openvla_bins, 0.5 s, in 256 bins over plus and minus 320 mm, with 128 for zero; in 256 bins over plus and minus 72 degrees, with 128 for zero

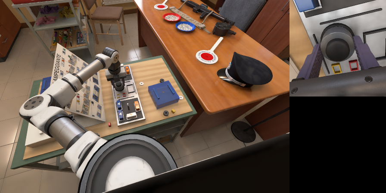R -166 -76 791, 0 56 83, 97 -22 14, 52. Base. Camera 673, 0 -56 -83

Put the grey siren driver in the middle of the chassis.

128 129 130 128 128 128 153 128 128 128
